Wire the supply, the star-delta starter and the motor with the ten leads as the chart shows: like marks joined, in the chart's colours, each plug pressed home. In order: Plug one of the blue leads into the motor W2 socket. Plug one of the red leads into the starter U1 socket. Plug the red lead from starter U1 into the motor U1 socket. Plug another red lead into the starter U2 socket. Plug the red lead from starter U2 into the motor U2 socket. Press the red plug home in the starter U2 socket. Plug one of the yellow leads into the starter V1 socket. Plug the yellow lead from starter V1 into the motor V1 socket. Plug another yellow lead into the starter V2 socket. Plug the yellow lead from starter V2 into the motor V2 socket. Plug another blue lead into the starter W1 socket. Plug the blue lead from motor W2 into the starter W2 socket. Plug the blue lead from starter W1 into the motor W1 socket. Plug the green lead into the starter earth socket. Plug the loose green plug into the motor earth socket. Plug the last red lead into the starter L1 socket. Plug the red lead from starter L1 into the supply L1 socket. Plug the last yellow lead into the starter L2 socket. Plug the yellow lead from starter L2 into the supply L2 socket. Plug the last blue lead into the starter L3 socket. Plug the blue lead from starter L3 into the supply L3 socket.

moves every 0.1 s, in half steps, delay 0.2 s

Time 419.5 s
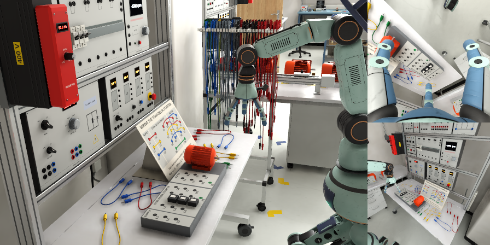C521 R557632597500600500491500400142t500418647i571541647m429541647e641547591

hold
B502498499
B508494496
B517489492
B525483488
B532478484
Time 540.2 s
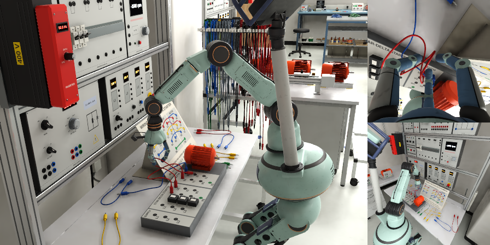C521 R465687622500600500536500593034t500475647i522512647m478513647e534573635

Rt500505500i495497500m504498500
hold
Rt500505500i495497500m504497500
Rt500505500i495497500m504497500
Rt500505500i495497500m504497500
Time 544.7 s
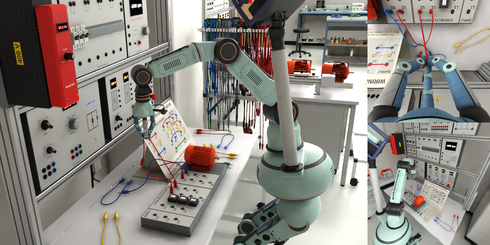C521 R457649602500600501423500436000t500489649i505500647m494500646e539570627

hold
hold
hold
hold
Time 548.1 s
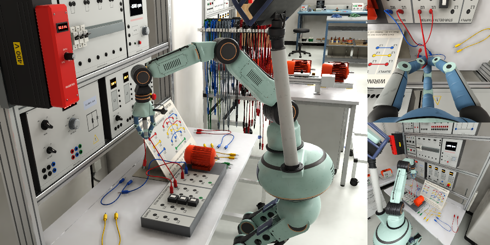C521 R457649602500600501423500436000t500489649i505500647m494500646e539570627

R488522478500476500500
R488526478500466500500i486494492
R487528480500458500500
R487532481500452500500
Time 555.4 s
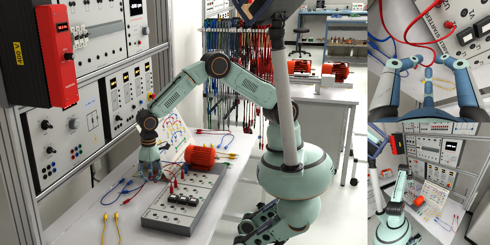C521 R461691590500600500513500401029t500477646i519511646m481511647e529582619

R500474500
R500456500
R500450500
R500456500
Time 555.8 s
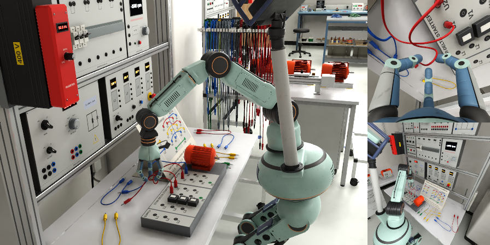C521 R461688590500600500513500401031t500477646i520512647m480511647e530581620

R500476500
hold
R498498499
hold
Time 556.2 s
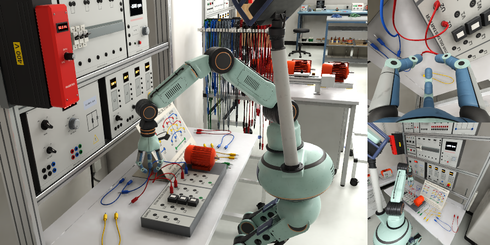C521 R462679590500600500513500401031t500477646i520512647m480511647e532577621

hold
hold
hold
hold
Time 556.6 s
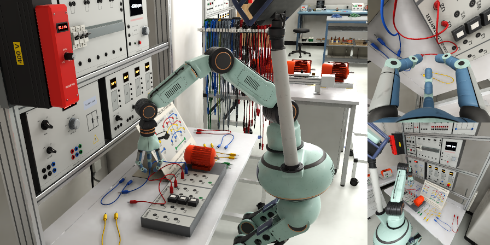C521 R461679590500600500513500401031t500477646i520512647m480511647e532577620

hold
Rt500492501i495497500m505498500
Rt500490501i494497501m506497501
Rt500491500i494497501m506497501
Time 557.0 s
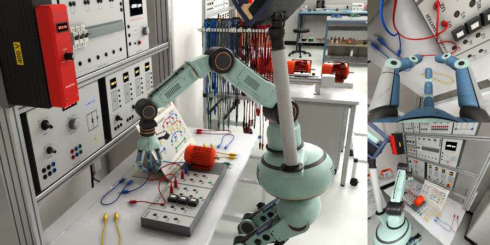C521 R461679590500600500513500401031t500476646i520512647m480511647e532577620

Ri494496501m506497501
Ri494496500m507496499
Ri493495499
hold
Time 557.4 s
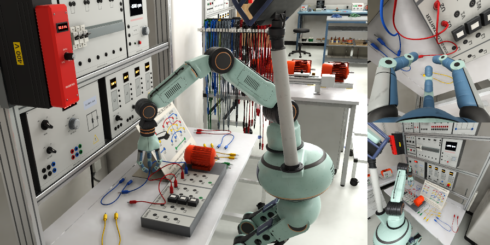C521 R461679590500600500513500401028t500467647i514509648m486508648e532577620

hold
hold
R480516496501504498500
R458536494500512494500
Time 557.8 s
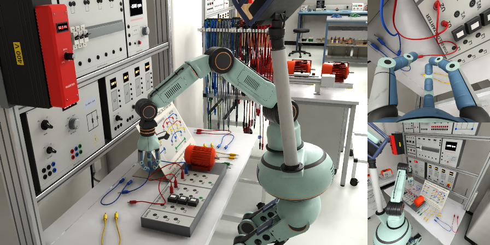C521 R461679590500600500513500401019t500466646i507504647m491505647e532577620

R434558491499526489500
R417572490498536485500
R421578491498538487500
R434576491496534493500
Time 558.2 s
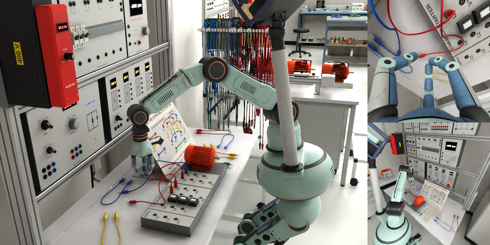C521 R451688588506600499499500400019t500466646i507504647m491505647e519598616

R454568493497526495500
R476556497497516497500
R492538498498508499500
R498516499
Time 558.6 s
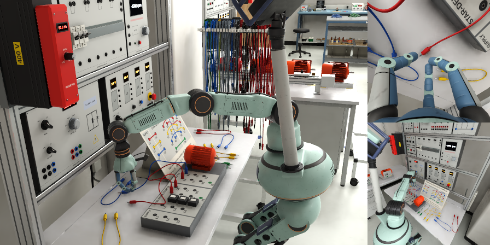C521 R438704586513599496476499403019t500466646i507504647m491505647e511627614

hold
R498500499
hold
hold
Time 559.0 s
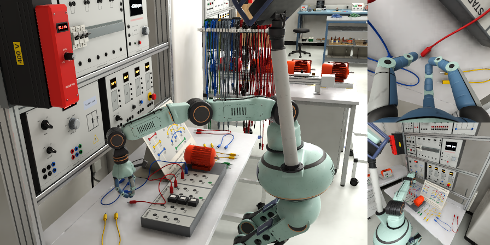C521 R438707586513599495474498403019t500466646i507504647m491505647e511629614

R500500500
R506510495500506500500
R515526490500518500500
R519536491500520500500
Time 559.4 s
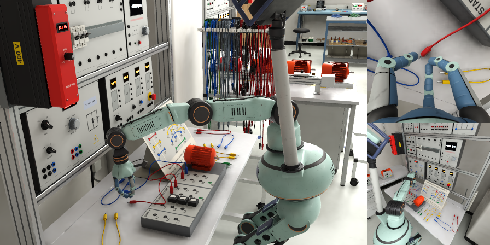C521 R438708585513599495472498404019t500466646i507504647m491505647e511628614

R514538494
R505530497
R502522499
R501510498
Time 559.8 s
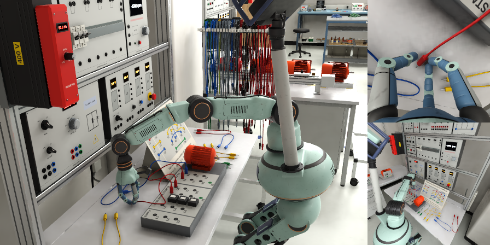C521 R441716584513599494464499407019t500466646i507504647m491505647e512626614

hold
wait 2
Rt500504500i496498500m505497500
hold
Rt500504500
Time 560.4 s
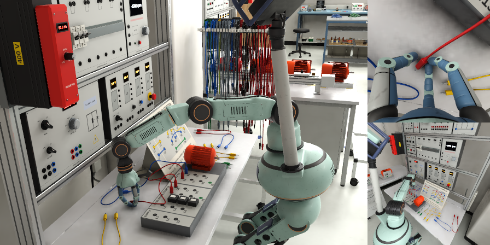C521 R441717584512599493464498407019t500466646i507504647m491505647e511627614

Rt500504500
Rt500504501
Rt500504500
Rt500505500
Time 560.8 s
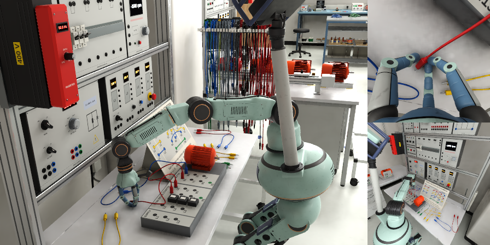C521 R441717584512599493464498407013t500471646i506502648m493503648e511627614

Rt500506500
Rt500501500i496499498m504499498
Rt500506497i488494493m511494493
Rt500512494i481490487m519490487
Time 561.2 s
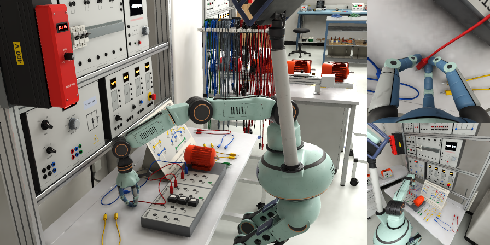C521 R441717584512599493464498407010t500476647i506502648m493503648e511627614

Rt500516492i476488482m523487483
Rt500513494i477490484
hold
R500498500
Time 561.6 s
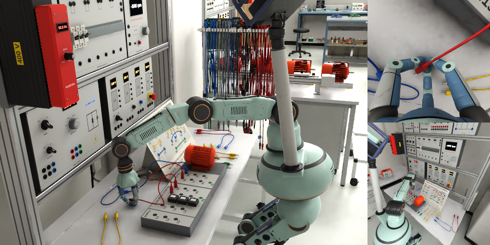C521 R441717584513599493464498407002t500485643i505497646m495498646e511627614

R499494502t500494503i495504499m505503499
R499490502t500500501i488499494m512499494
R500486500t500506498i481495488m519495488
R498478499t500504499i485497492m514497492
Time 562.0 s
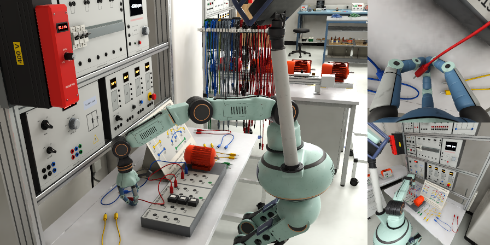C521 R441716584513599493464498407004t500483644i505497646m494498646e512626614

R498472501t500494503i496504500m504503500
R498470501t500499501i490500496m509500496
R499468502t500500502i495503500m506502500
R498474499
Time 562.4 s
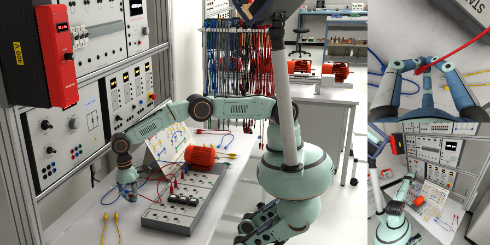C521 R441711584512599493464498407004t500482645i506498647m494499647e512623614

R498488499t500503501
Rt500504501i494500498
Rt500504501
Rt500505500
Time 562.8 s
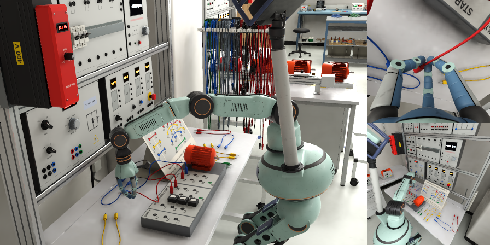C521 R441707584512599493464498407003t500484646i506501649m494501649e512622614

Rt500502499i499502499m500501499
Rt500494499i503505501m496503501
Rt500494499m496503500
Rt500494499i502503500m496503500
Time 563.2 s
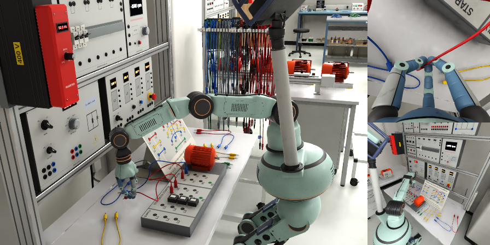C521 R441707584512599493464498407002t500487647i507502649m494503649e512622614

Rt500493499m497502500
Rt500492500i500500499m499501499
Rt500491500i499499498m501500498
Rt500489501m501499498
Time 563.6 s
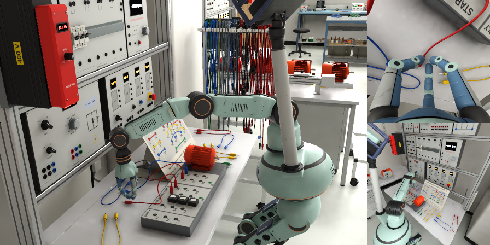C521 R441707584512599493464498407014t500479646i509506649m489506649e512622614

Ri498499498m501499498
Rm501499499
hold
hold
